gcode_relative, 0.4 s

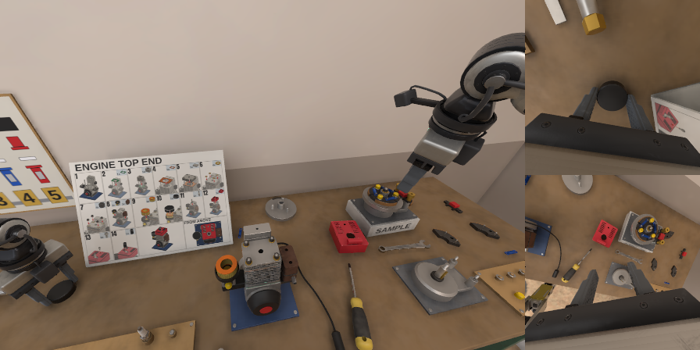R 409 -362 317, 28 -11 -95, 54 -80 25, 53. L 467 456 21, 0 0 -100, 88 -47 0, 50. Base. Camera 128 -14 542, 82 -13 -55, -16 -99 0

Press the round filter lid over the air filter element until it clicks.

T2 G91 G1 X-4.0 Y-19.9 Z31.9 A0.0 B0.0 C0.0 S40.8
